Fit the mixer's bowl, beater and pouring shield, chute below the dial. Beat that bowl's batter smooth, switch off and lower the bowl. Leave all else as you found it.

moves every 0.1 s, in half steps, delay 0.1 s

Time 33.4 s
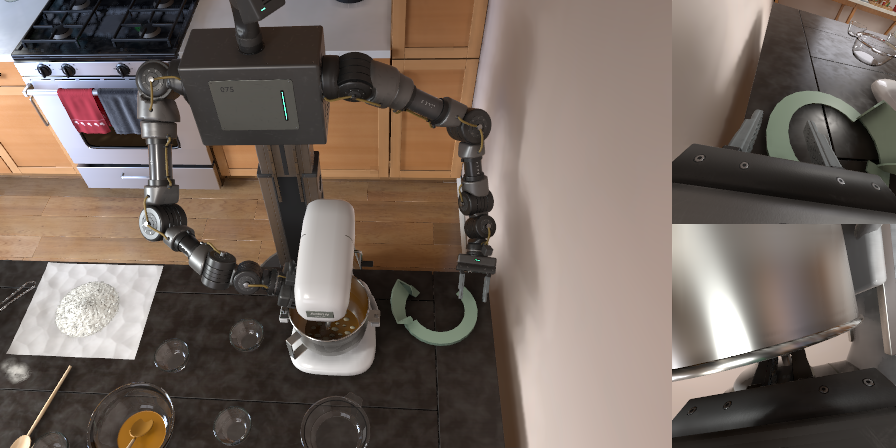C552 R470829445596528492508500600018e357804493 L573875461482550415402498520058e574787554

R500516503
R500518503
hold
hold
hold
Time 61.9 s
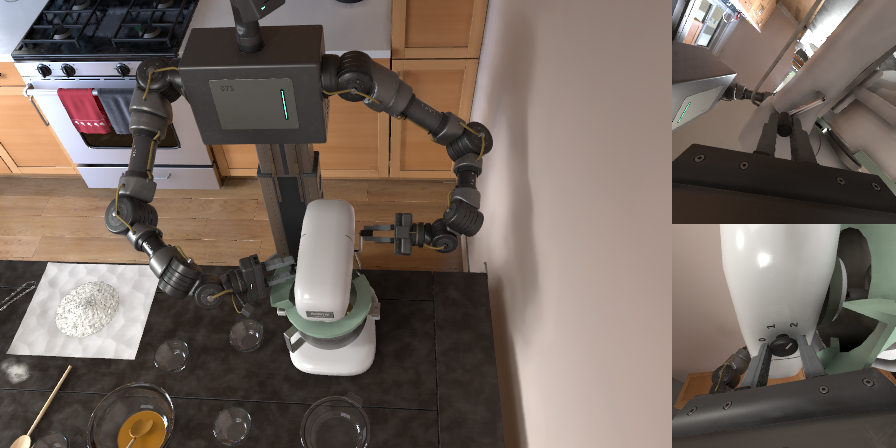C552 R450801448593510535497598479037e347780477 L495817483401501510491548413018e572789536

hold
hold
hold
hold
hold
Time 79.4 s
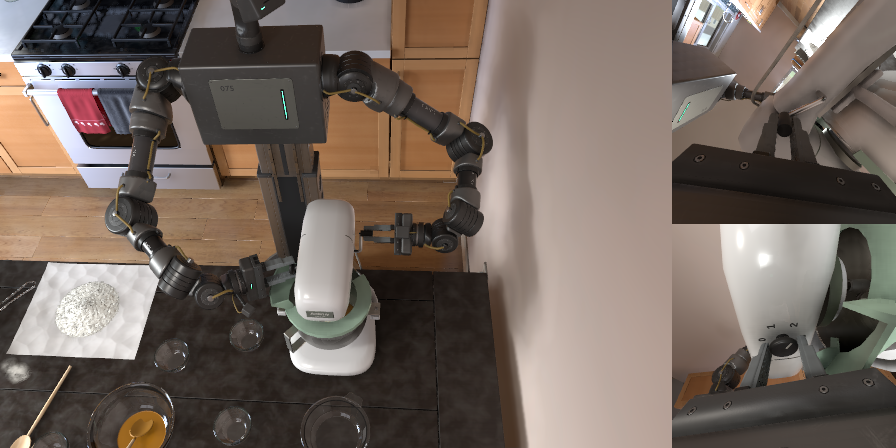C552 R450801448593510535497598479037e347780477 L495817483401501510491548413018e572789536

hold
hold
hold
hold
hold
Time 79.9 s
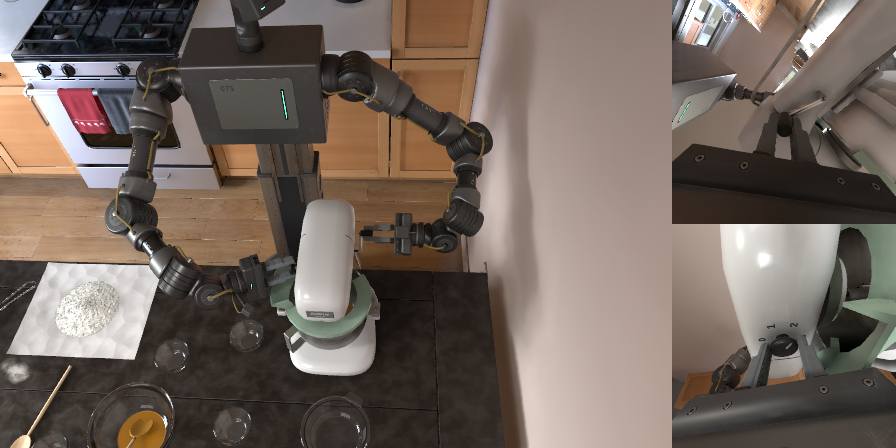C552 R450801448593510535497598479037e347780477 L495817483401501510491548413018e572789536

hold
hold
hold
hold
hold
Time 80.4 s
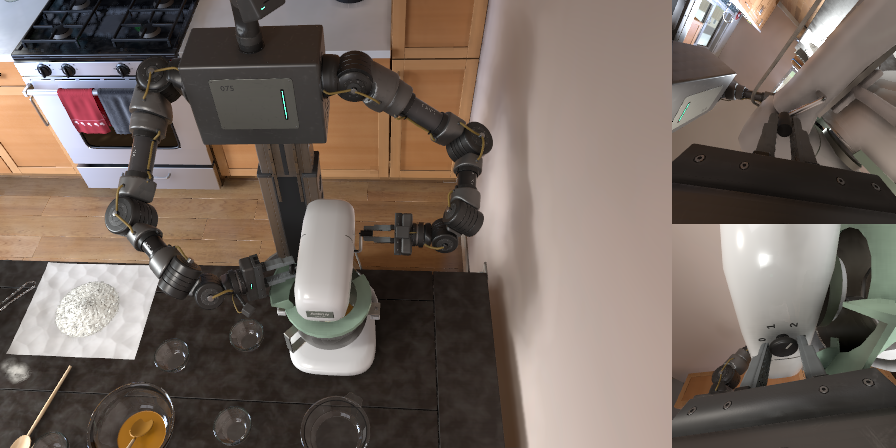C552 R450801448593510535497598479037e347780477 L495817483401501510491548413018e572789536

hold
hold
hold
hold
hold
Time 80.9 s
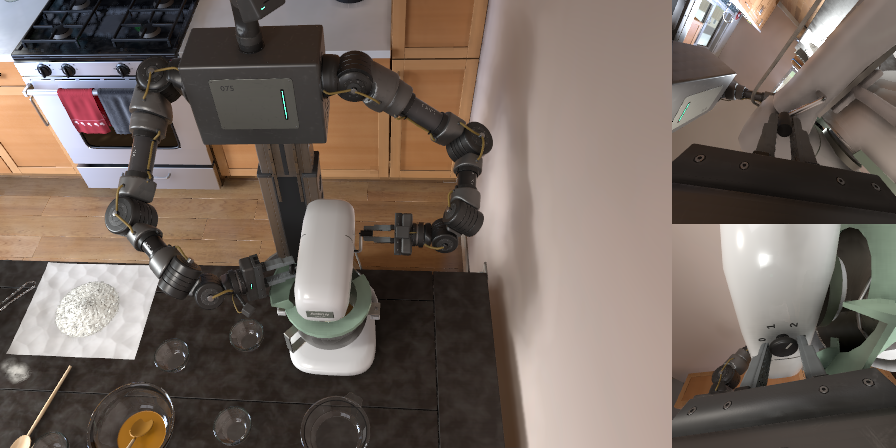C552 R450801448593510535497598479037e347780477 L495817483401501510491548413018e572789536

hold
hold
hold
hold
hold
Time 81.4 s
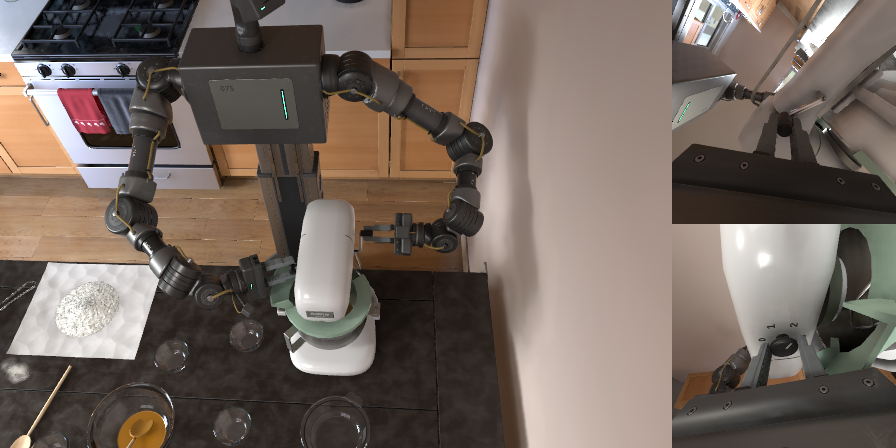C552 R450801448593510535497598479037e347780477 L495817483401501510491548413018e572789536

hold
hold
hold
hold
hold
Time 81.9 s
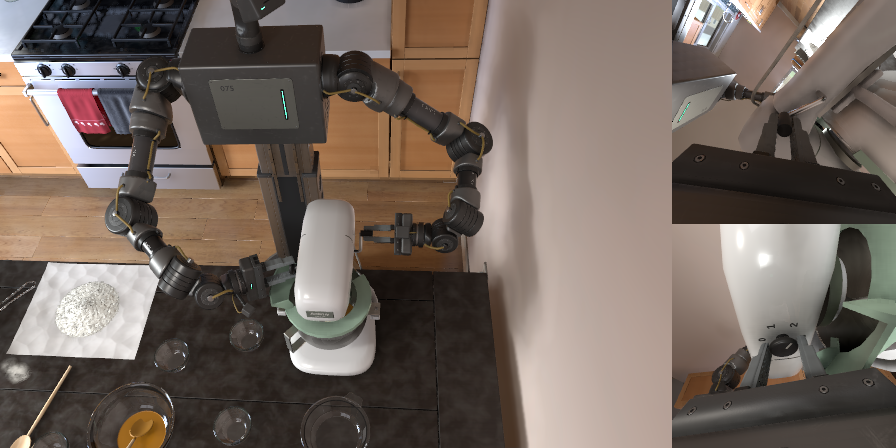C552 R450801448593510535497598479037e347780477 L495817483401501510491548413018e572789536

hold
hold
hold
hold
hold
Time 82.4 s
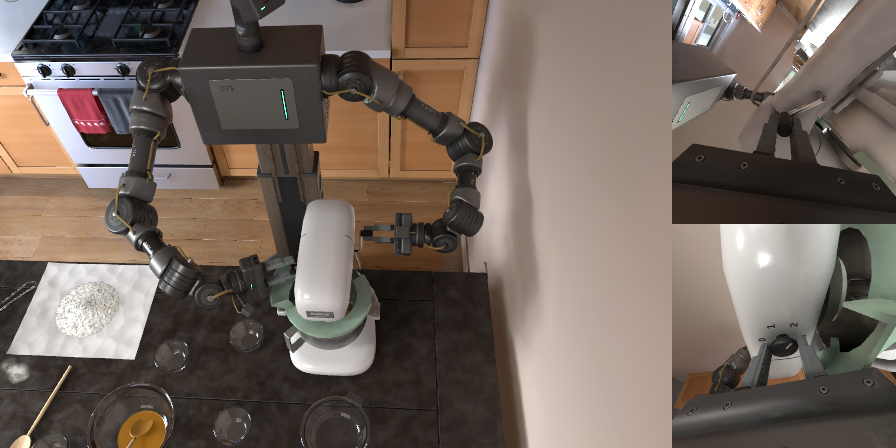C552 R450801448593510535497598479037e347780477 L495817483401501510491548413018e572789536

R500500500494500499500
R500500500484500500500
R500502500472500500500
R500502500460500502500
R500502500447500505500
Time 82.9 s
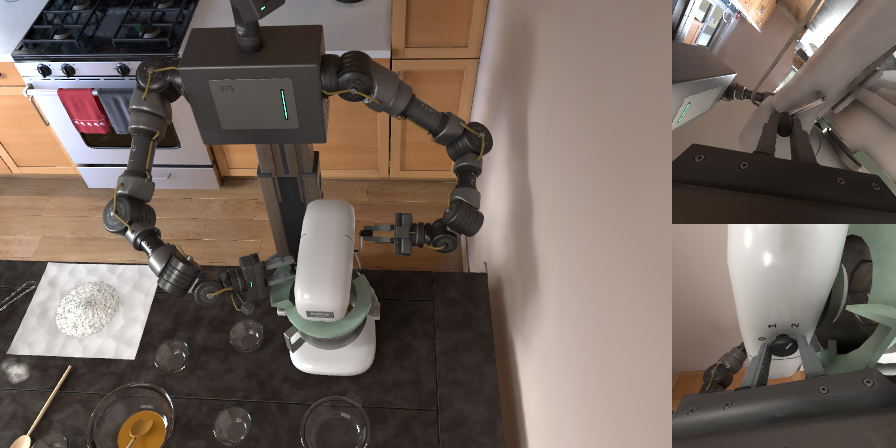C552 R450802448593516533496594466037e344778476 L495817483401501510491548413018e572789535

R500502500440500505500
R500502500435500506500
R500502500433498506500
R500502500431498507500
R499502498431500507500
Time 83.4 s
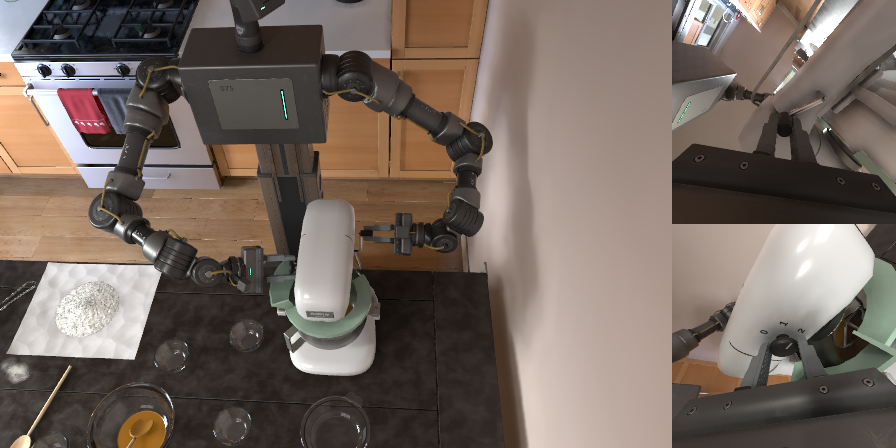C552 R450802448592535518492561421037e336773476 L495817483401501510491548412018e572789535

R499502498434500508500
R499502498434500508500
R500500497432500509500
R500500497431500507500
R500500497431500507500
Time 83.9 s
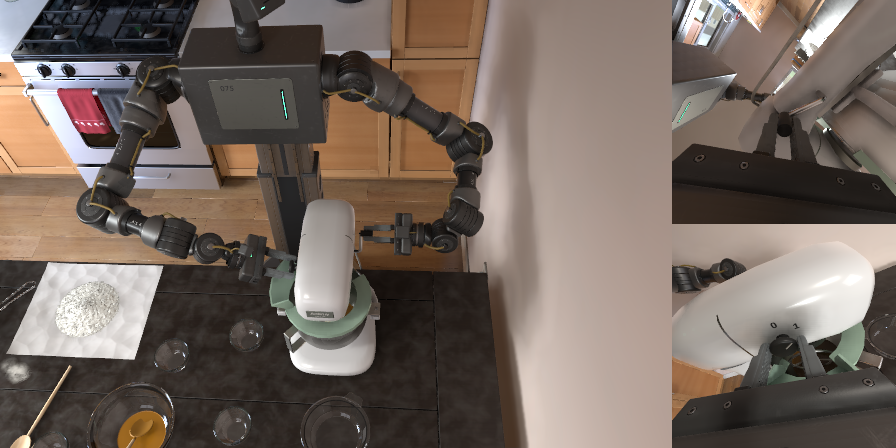C552 R450802447589545494490505401037e330772478 L495817483401501510491548412018e572789535

R500500497433500506500
R500500497433500506500
R499500498435500506500
R500500500444502504500
R500500500454502504500
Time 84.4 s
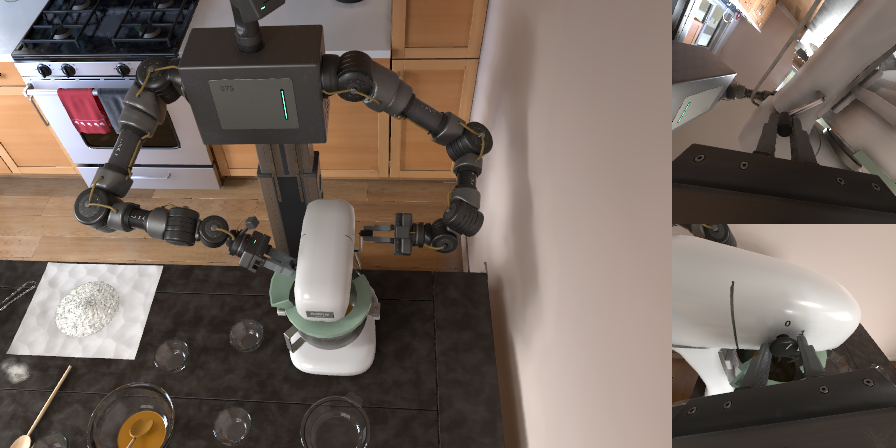C552 R450802447586539469492449414037e327777482 L495817483401501510491548412018e572789536

R500500500467500501500
R500500500480500501500
R500500500490500500500
hold
hold
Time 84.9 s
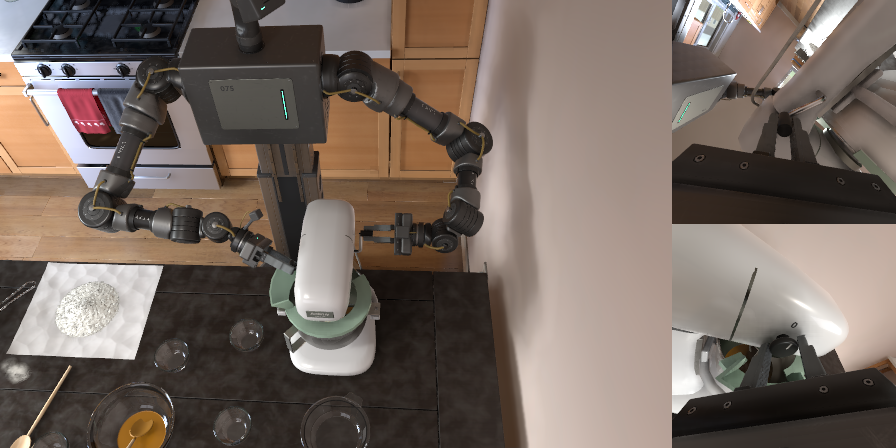C552 R450802447586533461493432427037e327781484 L495817483401501510491548412018e572789536

R500500500497500500523 L500496497491500502500
L500498500483500504500
L501502507473500504500
R497500500 L501504514467500504500
R488496505 L502508519463500505500
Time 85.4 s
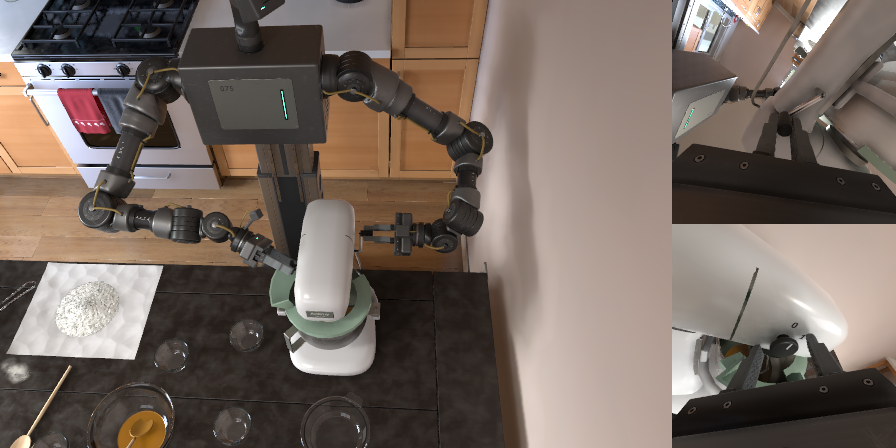C552 R450802447586533460493431428060e327781484 L495817484400500510491533406018e573788536

R476490512 L502512522457500504500
R470486517 L502516524450500505500
R467486517502500499503 L502522524444500504500
R470492511507500499500 L502526524443500506500
R474498506513502503508 L502528522441500504500
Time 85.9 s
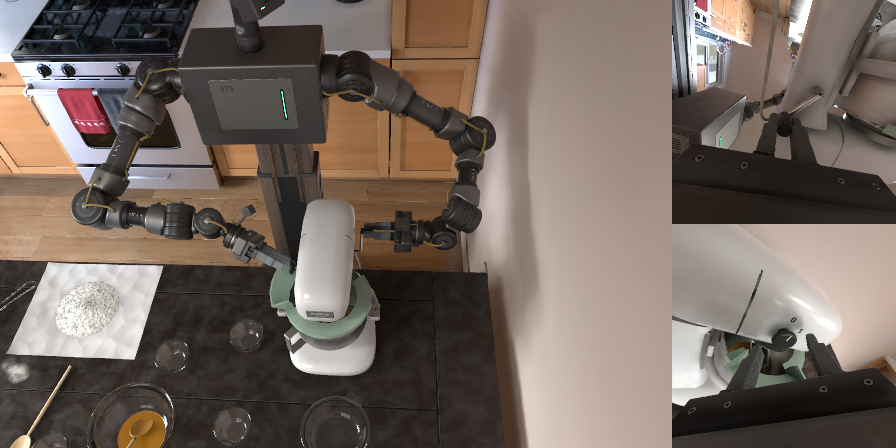C552 R443800450586533460493432427060e320779487 L495820489401500510490494401018e575785539

R483506498519502505500 L501530517443500506500
R489512493524504507504 L501532514441500504500
R494516489526504507500 L500534510441498504500
R494516489526504507505 L501536507441498504500
R492516491529504507500 L500536503440498505500
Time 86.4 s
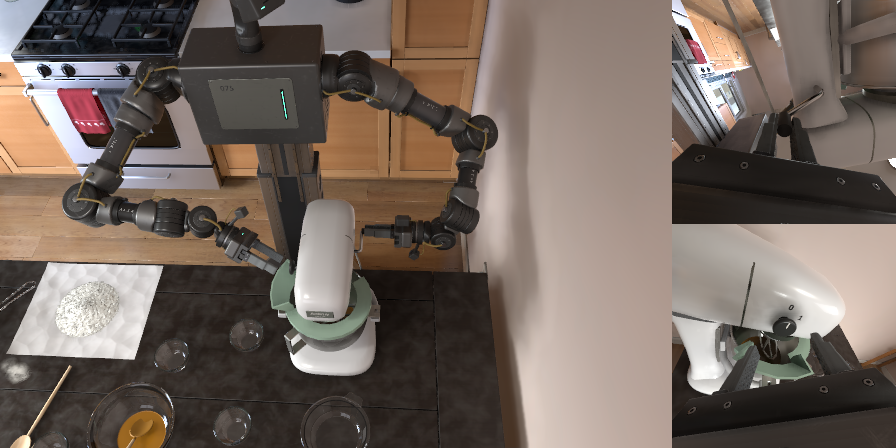C552 R440802449583545466493448415077e320773484 L496828493401500510492441420018e575784537

R492516491526504507505 L499536498441498504500
R494516489526502507500 L498536494441498504500
R494516489526502507505 L500536490443498506500
R493514488529504507500 L499534486440498505500
R492516491526504507505 L499532483441498507500
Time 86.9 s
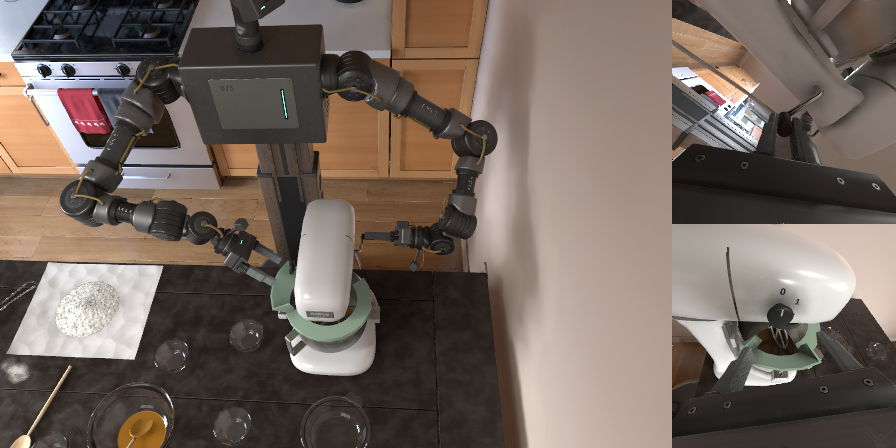C552 R438806447579556475493467406087e323766479 L496835493401500510496411455018e574784532

R494516489526504507500 L498530478441498507500
R492516491526504507505 L497528474440498505500
R494514489526504507500 L497526471440498505500
R492514491526502507503 L497522468440498505500
R494514492524502507500 L495518465441498507500
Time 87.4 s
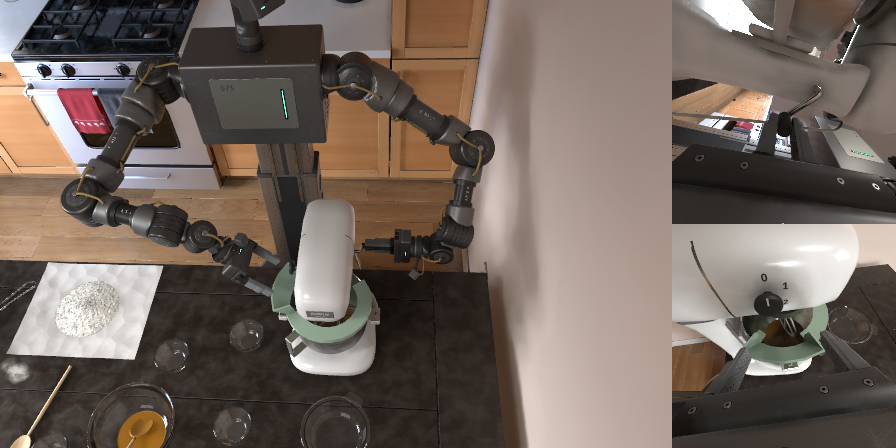C552 R437809445575565486491489401100e327762476 L495842489401500510501400506018e571786525

R494512492519502505500 L496516464441500507500
L495510463444500507500
L495506465450498505500
R499500498500500500500 L497502468457498504500
L497498471463498505500
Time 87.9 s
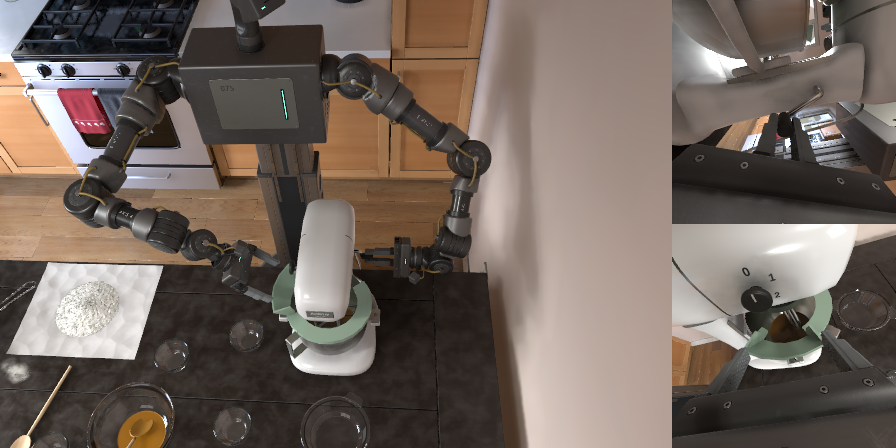C552 R436811444573568493490500400100e329761475 L495846483401500510505413550018e568786518

L496496473465500505500
L497494474467500504500
L497494477473500504500
L498492481480498504500
L497492487487498503500
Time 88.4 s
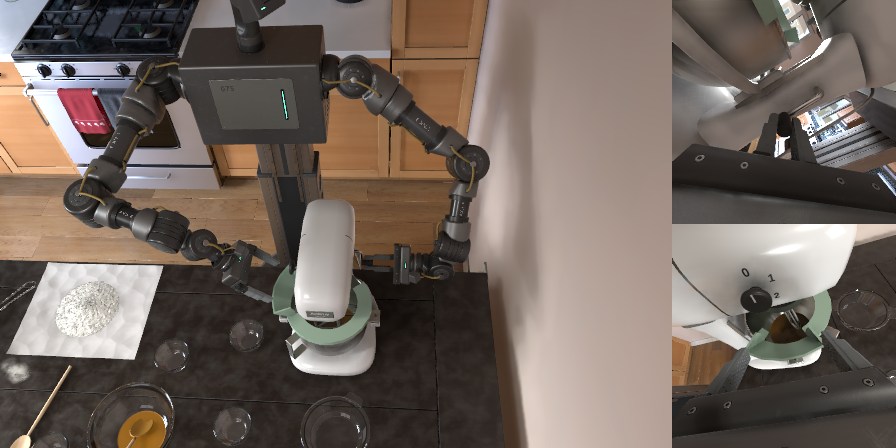C552 R436811444573568493490500401100e328761475 L494847479401500511507430571018e567786515

L498492491
hold
hold
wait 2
L498494501500500500500
hold
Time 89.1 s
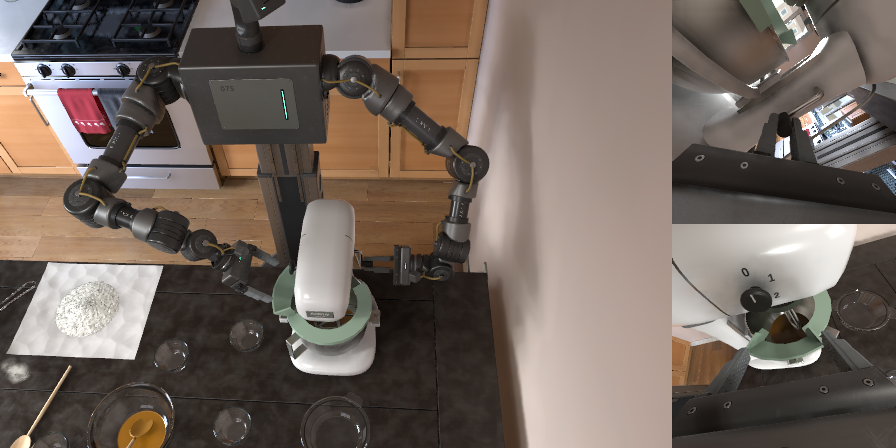C552 R436811444573568493490500401100e328761475 L494847478401501510507432573018e567786515

hold
hold
R486492511 L497500500500500500527
R474484519500500500503
R462478523
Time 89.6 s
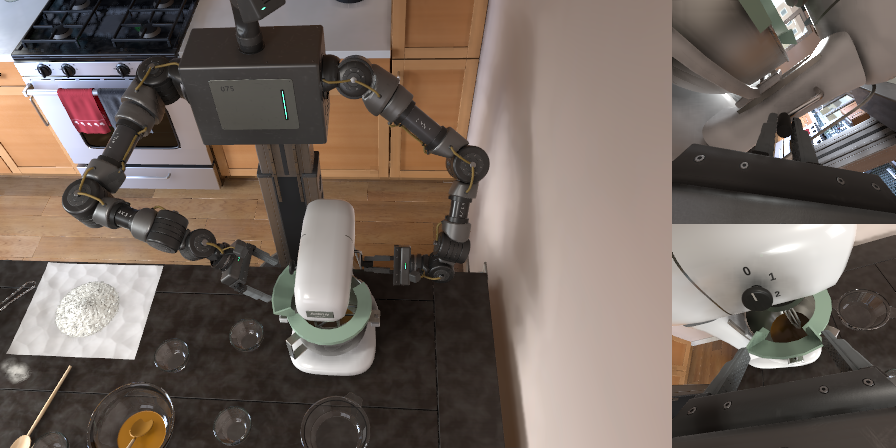C552 R433810445573568493490500401100e326761476 L494847478401500510507432573035e567786515

R458478524500500500505 L503500500
R458476527 L519500495498500501500
R459476529 L536500491498500501503
R460474527 L551498492
R459474526500500500503 L558494499500500500522
